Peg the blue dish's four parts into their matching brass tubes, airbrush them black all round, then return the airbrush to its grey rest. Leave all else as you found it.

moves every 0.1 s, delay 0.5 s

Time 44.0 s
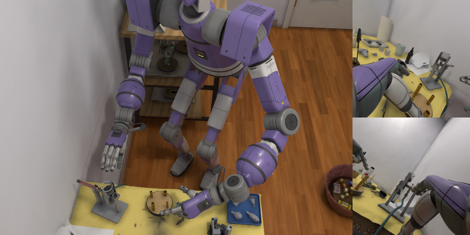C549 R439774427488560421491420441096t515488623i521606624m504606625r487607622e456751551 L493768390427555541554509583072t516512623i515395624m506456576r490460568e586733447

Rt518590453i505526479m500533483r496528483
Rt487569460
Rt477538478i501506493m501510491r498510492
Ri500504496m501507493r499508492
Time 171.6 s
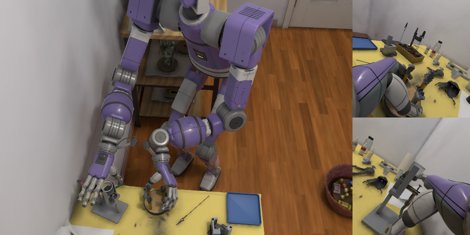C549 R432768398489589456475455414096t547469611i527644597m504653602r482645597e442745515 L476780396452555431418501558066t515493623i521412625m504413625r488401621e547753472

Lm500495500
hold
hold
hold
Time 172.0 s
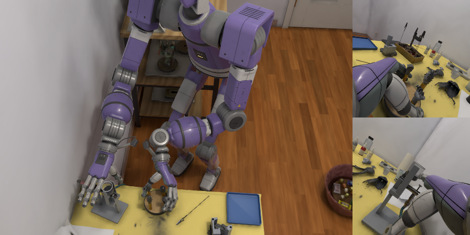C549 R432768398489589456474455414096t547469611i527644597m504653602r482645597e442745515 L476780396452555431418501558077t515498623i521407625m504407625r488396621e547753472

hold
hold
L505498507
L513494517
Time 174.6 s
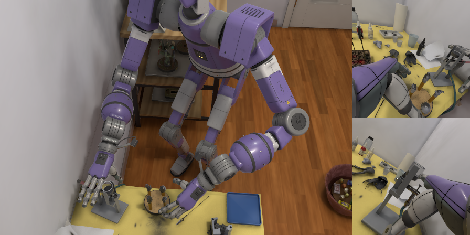C549 R432768398489589456474455414096t547469611i527644597m504653602r482645597e442745515 L490768394434567535538490592096t515513622i521394624m504394625r488393621e592727443

L500501499498504503500
hold
hold
hold
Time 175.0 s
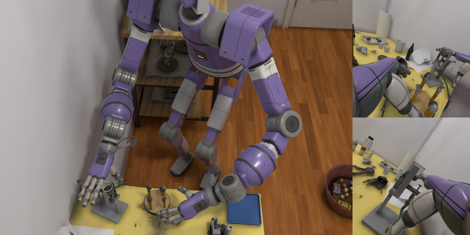C549 R432768398489589456475455414096t547469611i527644597m504653602r482645597e442745515 L491771390431558543557507582096t515513622i521394624m504394625r488393621e587732444

hold
hold
L501499501
L501499502
hold
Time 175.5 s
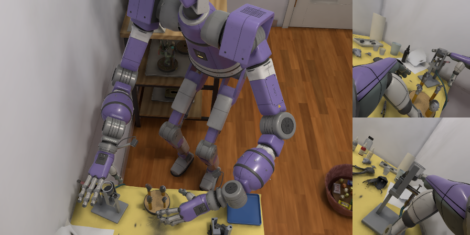C549 R432768398489589456474455414096t547469611i527644597m504653602r482645597e442745515 L491771390431556546561511579096t515513622i521394624m504394625r488393621e583734444

L500500500
hold
hold
L493505504
L486510508
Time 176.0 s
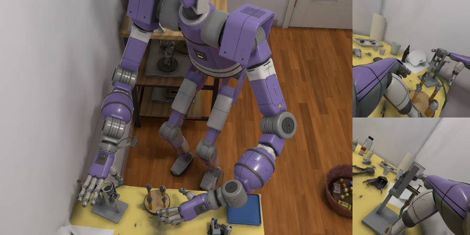C549 R432768398489589456475455414096t547469611i527644597m504653602r482645597e442745515 L491771391431556546561511579096t515513622i521394624m504394625r488393621e583734445

L481514511
L481514511500500501500
L480515512
L481515511
L483513510
L485512509
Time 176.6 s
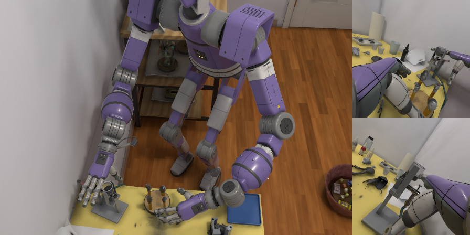C549 R432768398489589456475455414096t547469611i527644597m504653602r482645597e442745515 L488773392431556546561511579096t515513622i521394624m504394625r488393621e582736445

L492507505
hold
L500500500
hold
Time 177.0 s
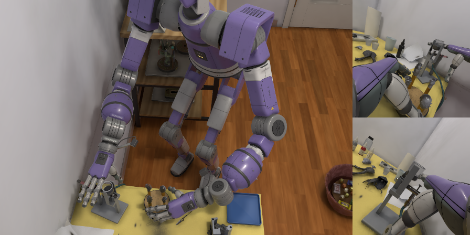C549 R432768398489589456474455414096t547469611i527644597m504653602r482645597e442745515 L480779396430555546561512579096t515513622i521394624m504394625r488393621e576739447

Lt500491502i500502501m500502500r500503500
Lt500486502i500508501m500508500r500509500
Lt500482501i500512501m500512500r500513500
Lt500492501i500512501m500512500r500513500
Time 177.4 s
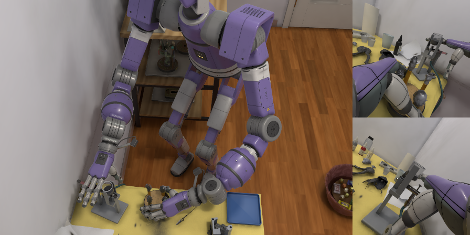C549 R432768398489589456474455414096t547469611i527644597m504653602r482645597e442745515 L476782399430555546561512579096t515513622i521394624m504394625r488393621e573741448

Lt500502500i500512500m500512500r500513500
Li500499500m500512500r500501500
Lm500512500
Lt500490501i500501500m500499500r500501500
Lt500473501i500514500m500500499r500504501
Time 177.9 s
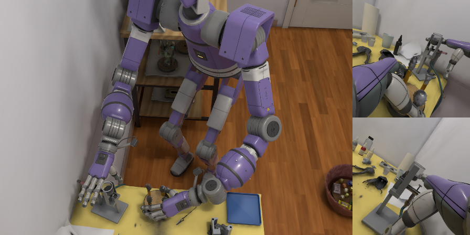C549 R432768398489589456475455414096t547469611i527644597m504653602r482645597e442745515 L476782399430555546561512578087t515503624i521402625m504401625r488402621e573741448

Lt501459498i500522500m500504499r500506501
Lt501459496i500521499m500510498r500507501
Lt501460495i500522499m500513498
Lm500514498
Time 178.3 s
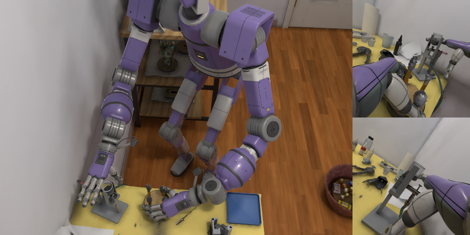C549 R432768398489589456474455414096t547469611i527644597m504653602r482645597e442745515 L476782399430555546561512579081t515506624i521406625m504414625r488407621e573741448

Lt500462495
hold
L500499500
L500494500
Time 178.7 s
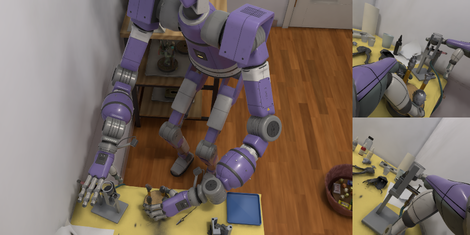C549 R432768398489589456474455414096t547469611i527644597m504653602r482645597e442745515 L476782399430555546561512579071t517498625i520411625m504412625r487406622e573741448

L500488499499500500500
L499483492497499497500
R500499500 L497483485496499492500
L495482475493499487500
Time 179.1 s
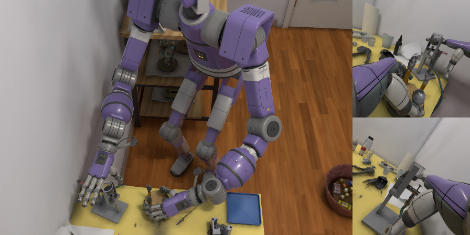C549 R432768398489589456474455414096t547469611i527644597m504653602r482645597e442745515 L476782399430555546561512579070t517497624i520412625m504412625r487407622e573741448

L494484469491498483500
L494484464490498481500
L494485464491498481500e482474469
L495486468492499483500e480478475
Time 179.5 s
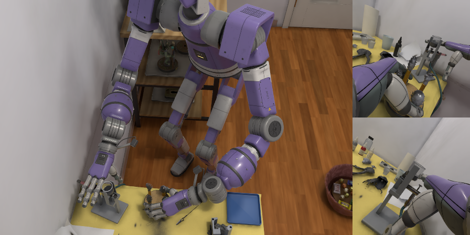C549 R432768398489589456475455414096t547469611i527644597m504653602r482645597e442745515 L476779398431557545561512579070t515497624i520413625m504412625r487406622e575740447

R500500500 L496488474493499486500e481483481
L497492484496499491500e487490489
Le495496495
L500498499499500499500
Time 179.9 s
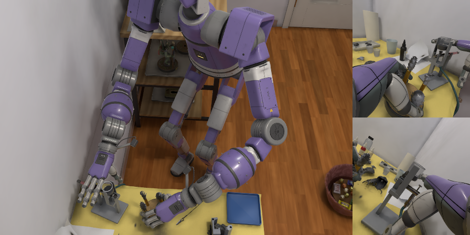C549 R432768398489589456474455414096t547469611i527644597m504653602r482645597e442745515 L474774386445575536561507579070t515497624i520413625m504412625r487406622e572731435

hold
R500500500
R500506500
R500512501 L500498501
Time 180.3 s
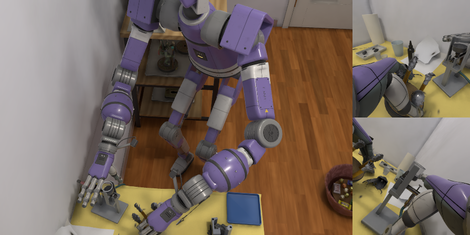C549 R432768398489589456474455414096t547469611i527644597m504653602r482645597e442744515 L473770375460587529561501579070t515497624i520413625m504412625r487406622e565724427

R500516501500499500500 L500498501500499499500
R499517501 Lt503462496
R499517501 L500498501500499499500
R499519502 L500498500500499499500
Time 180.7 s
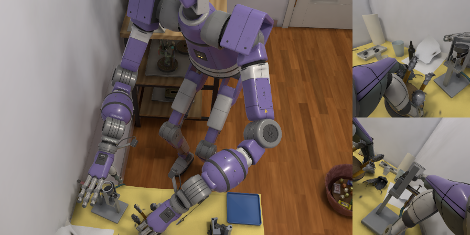C549 R432768398489589456474455414096t547469611i527644597m504653602r482645597e442745514 L473770375461588528561501579070t515497624i520413625m504412625r487406622e565724427

R498521503 L500498500500498499500
R497523504
R496523504
R495523505 L499499499500499499500
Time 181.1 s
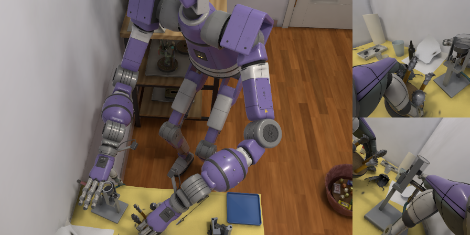C549 R432772398489589455475454415096t547469611i527645595m504653602r482645597e443745515 L473770375461588528560501580070t515497624i520413625m504412625r487406622e565724427

hold
R496523505
hold
hold
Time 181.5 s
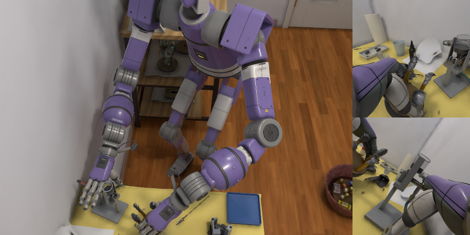C549 R432774397490587453476452416096t547469611i527648591m504653602r482645597e444745515 L473769375461588527558500581070t515497624i520413625m504412625r487406622e565724427

R501522502
R502521502
hold
hold
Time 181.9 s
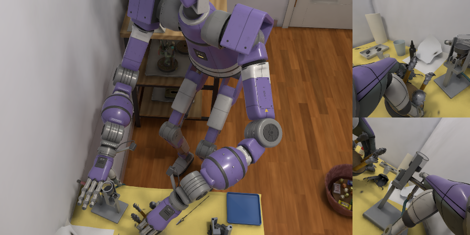C549 R431774398490587452476451416096t547469611i527648590m504653602r482645597e443745516 L473769376461588527558500582070t515497624i520413625m504412625r487406622e565724427

hold
hold
hold
L499500497
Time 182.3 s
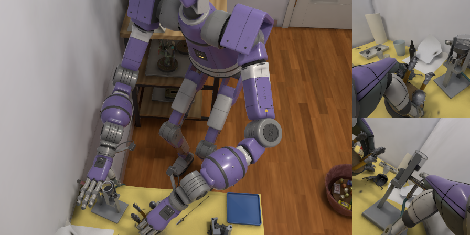C549 R430774398490587452475451416096t547469611i526649590m504653602r482645597e443745516 L473769376461588527558500582070t515497624i520413625m504412625r487406622e565724427

hold
hold
hold
R502520502 L499498498500499502500
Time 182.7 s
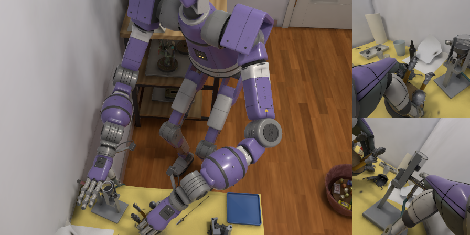C549 R431774398491587452475451416096t547469611i526649590m504653602r482645597e443745516 L473769376461588527558500582070t515497624i520413625m504412625r487406622e565724427

R502518502 L499497498500497505500
L499497498501496506500
L498497498501496506500
L498496499501496506500
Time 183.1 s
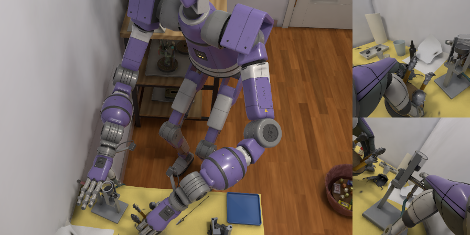C549 R431774398491587452475451416096t547469611i526649590m504653602r482645597e443745516 L473770375461588527558500582070t515497624i520413625m504412625r487406622e565724427

L498496500501496506500
L499496500502496507500
L499496501502496507500
L499495502502497507500
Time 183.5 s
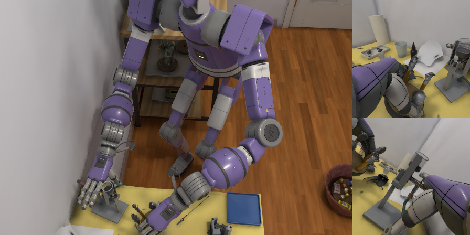C549 R431774398490588453475452416096t547469611i526649590m504653602r482645597e443745516 L472769375456586526555503584070t515497624i520413625m504412625r487406622e566725428

L499495502502497507500
R500519503 L498496501502496507500
L498498502503496507500
L498498501502496507500t503462496m499513498r501507500
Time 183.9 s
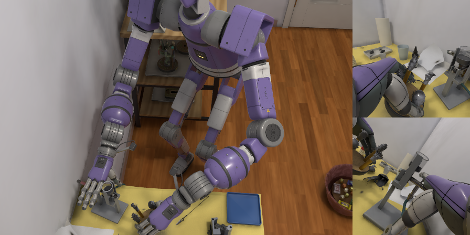C549 R431774398490588453475452416096t547469611i526649590m504653602r482645597e443745516 L471767375446581525550506587070t515497624i520413625m504412625r487406622e568727430

L499500501502496506500
L499501501502496505500
L499503501502496505500
hold
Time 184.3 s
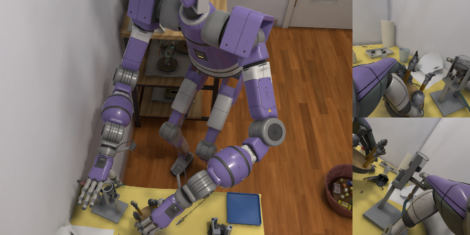C549 R431774398490588453475452416096t547469611i526649590m504653602r482645597e443745516 L471765376437574524544509589070t515497624i520413625m504412625r487406622e570729433

hold
hold
hold
L499501500501499501500
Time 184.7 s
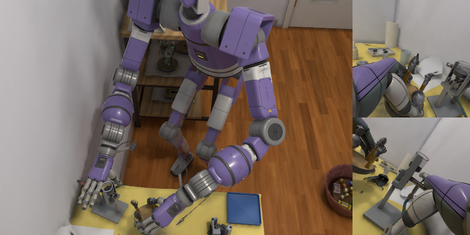C549 R431774398490588453475452416096t547469611i526649590m504653602r482645597e443745516 L470765377429567522538510592070t515497624i520413625m504412625r487406622e571732435

L499503501501498502500
L500504501501497503500
L501504501501497503500
L501505503501497502500
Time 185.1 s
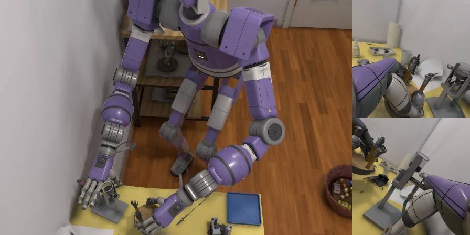C549 R431774398490588453475452416096t547469611i526649590m504653602r482645597e443745516 L470766377427564521536510593070t515497624i520413625m504412625r487406622e571733437

L501505504501497501500
L502505505501496501500
L503504506500496501500
L503505508500497500500
